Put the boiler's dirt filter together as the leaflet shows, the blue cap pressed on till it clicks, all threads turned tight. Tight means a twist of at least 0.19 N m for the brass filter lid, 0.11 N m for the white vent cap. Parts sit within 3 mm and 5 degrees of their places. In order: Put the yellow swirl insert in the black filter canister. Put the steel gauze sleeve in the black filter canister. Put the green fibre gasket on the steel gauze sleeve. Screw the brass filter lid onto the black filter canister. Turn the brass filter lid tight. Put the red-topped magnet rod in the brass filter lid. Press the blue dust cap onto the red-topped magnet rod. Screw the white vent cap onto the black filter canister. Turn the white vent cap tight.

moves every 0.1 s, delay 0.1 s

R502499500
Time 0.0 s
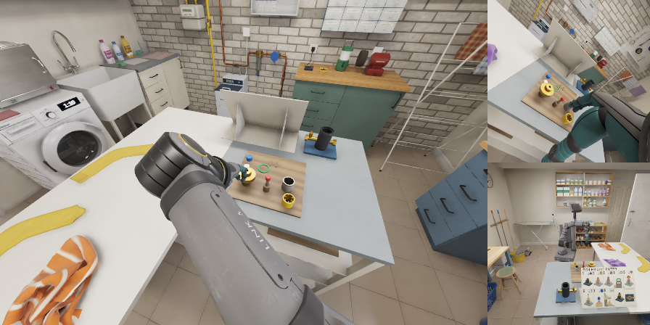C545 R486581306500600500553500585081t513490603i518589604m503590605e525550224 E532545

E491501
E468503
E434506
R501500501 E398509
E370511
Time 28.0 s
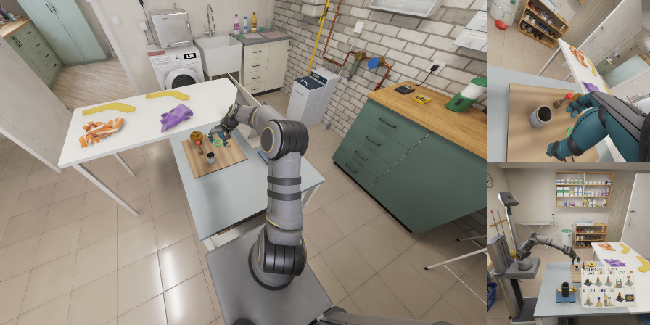C550 R459640395500600500408500538058t513504605i517575606m503575605e516566322 E474550

R472531498500488500500
R486523499
hold
hold
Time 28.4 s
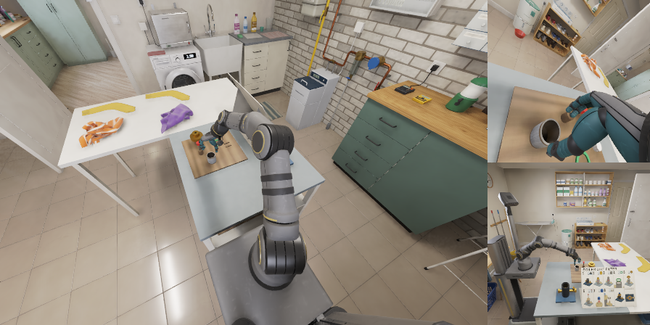C550 R452648395501600500404501528058t513504605i517575606m503575605e513572326 E474550

hold
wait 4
R500506500
R500512500
R500518500
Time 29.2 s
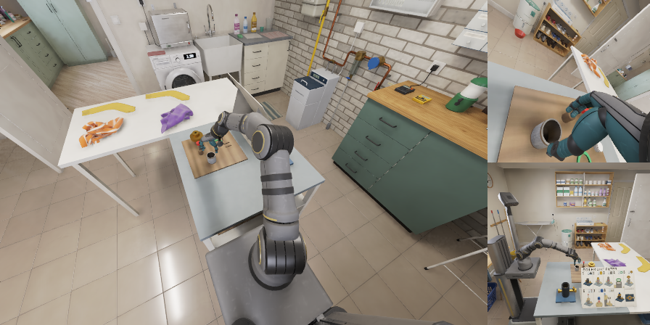C550 R452649395500600500404500529058t513504605i517575606m503575605e513573327 E474550

R500519500t500502500i500498500m500498500
R500518500t500503500i500499500m500499500
R500517500t500507500i500496500m500497500
R500514500t500503500
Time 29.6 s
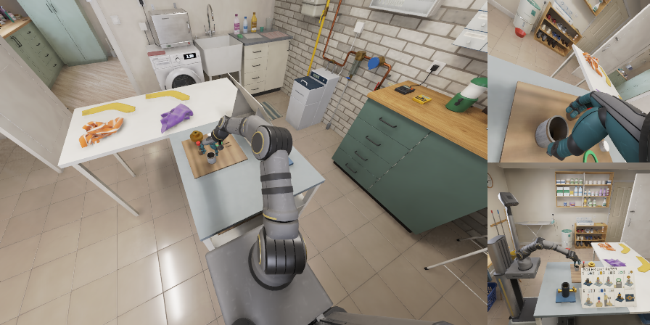C550 R452656395500600500404500529055t513506605i517574606m503573605e513575329 E474550

R501511500t500503500
R501507500m500498500
R501504500t500504500i500496500m500495500
Ri500495500m500495500
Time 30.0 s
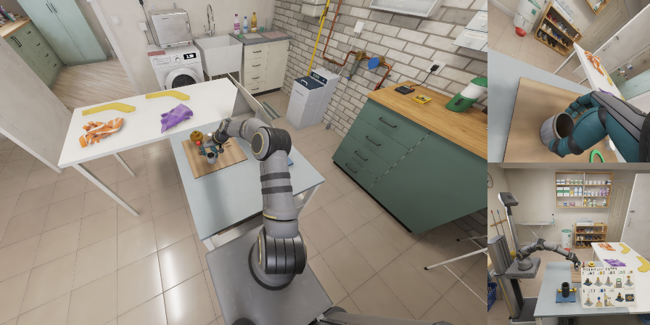C550 R452659395500600500404500529049t513509605i517571606m503571605e513577330 E474550

Rt499504500m500495500
R500500500t499504500i500495500m500495500
Rt500499500i501500500m500495500
Rt500504499i500497499m500499499
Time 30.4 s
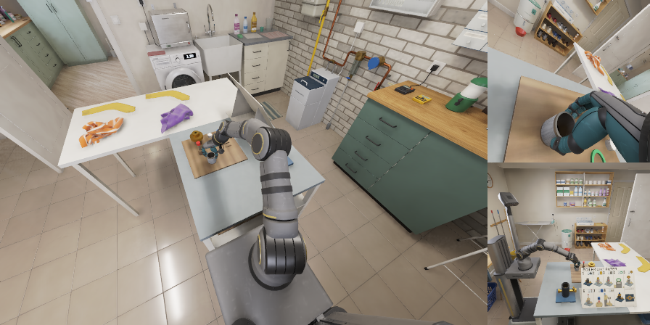C550 R452660395500600500404500529042t513512605i517566606m503566606e513577330 E474550

Rt501510499i500494499m500498499
Rt501515498i500491499m500497499
Ri500492499
Rt501514498i500491499m500495499
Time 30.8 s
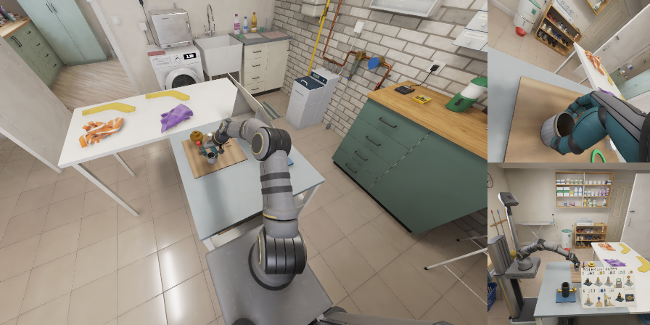C550 R452660395500600500404500529040t513513605i518566605m503566605e513577330 E474550

Ri499490499m501494499
R500496500t500510498i499493499m501496499
R500489500
R503477500500502501500
R507462501500505501500t501510499
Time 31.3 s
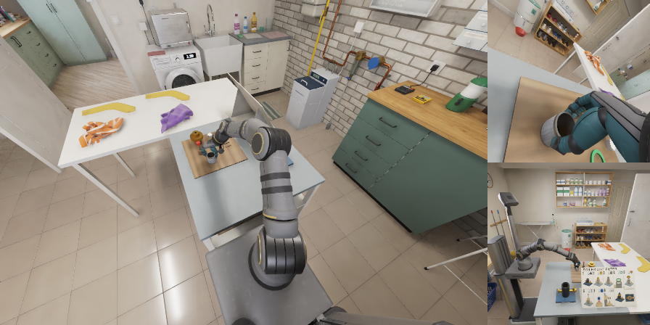C550 R452658395500600500404500529040t513512604i518565605m504565605e513576329 E474550

R517451501500509501500
R529445502500512500500
R542447503500513500500t501512499
R553452504500513499500t501513498i500493499
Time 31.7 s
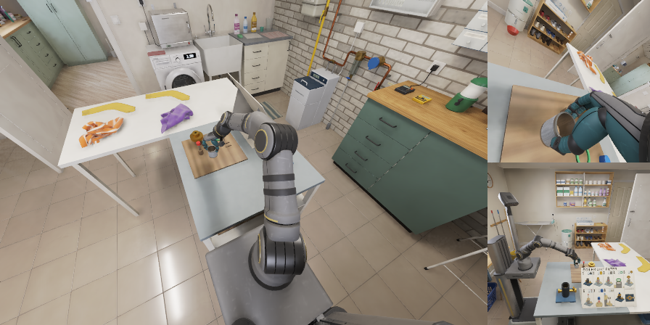C550 R458643395500600500407499538040t513512604i518565605m504565605e516566321 E474550

R560460505500513500500t501514498i500492499m500496499
R564466505500513500500t501515498i500491499
R567472505500513500500
R569477505499513500500t501512498i499492499
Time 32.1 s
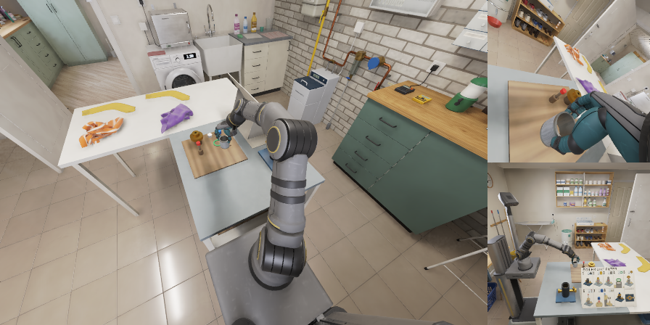C550 R477630397500600501414499551040t513513604i518565605m503565605e523558313 E474550

R571481505499514500500t500510499i499493499m500496500
R572484506499514500500
R572487506500514499500
R572490506500513499500
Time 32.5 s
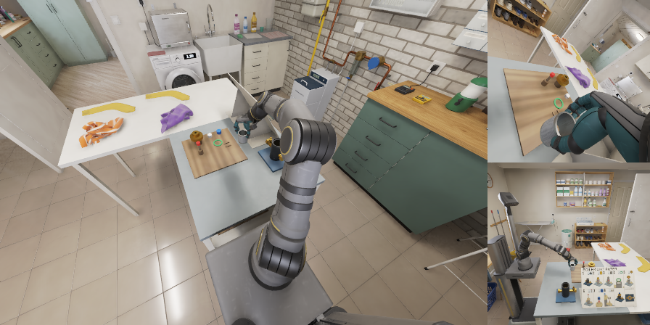C550 R499624398499600500423499564040t513513605i518565605m503565605e528556308 E474550

R572494506500513499500
R573498506500513500500
R569504505500513500500
R563511505500512500500
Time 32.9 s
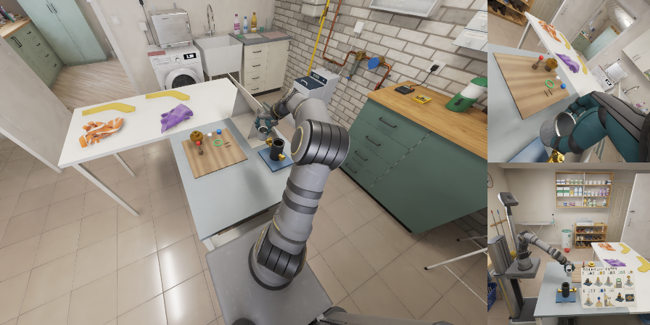C550 R523622400500600501433499574040t513513605i518565605m503565606e533557307 E474550

R547515504500510500500
R528515502
R511512501
R502508500
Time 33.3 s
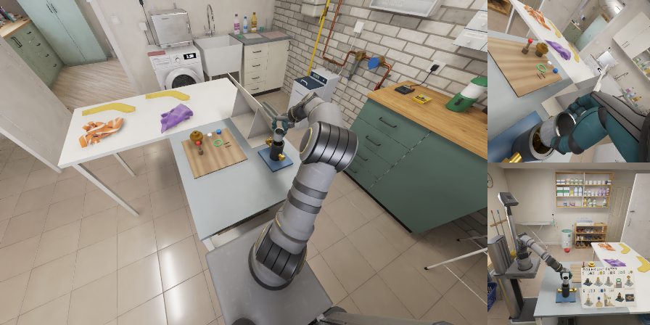C550 R538626401500600501441499581040t513513605i518565605m503565606e537559309 E474550

R499505500500500499500
hold
hold
hold
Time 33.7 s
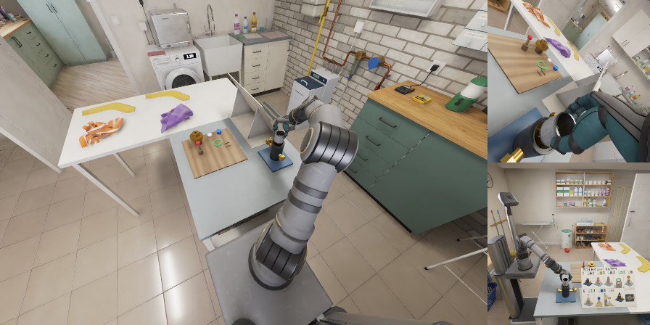C550 R538628401500600501441500581040t513513605i518565605m503565606e537559309 E474550

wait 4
R500504500
R500508500500500499500
R500510500
R500508500
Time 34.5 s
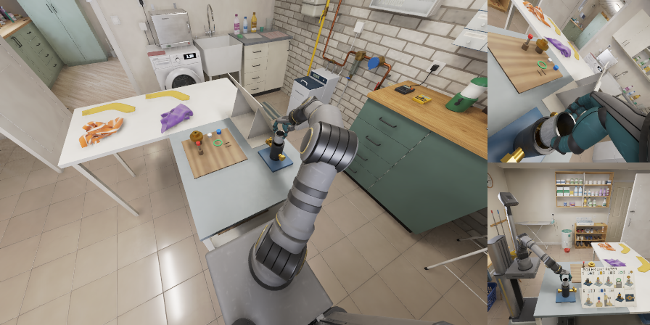C550 R538629401501600501442500581040t513513605i518565605m503565606e537559309 E474550

R500507500
R500507500
R499511500
R499514500
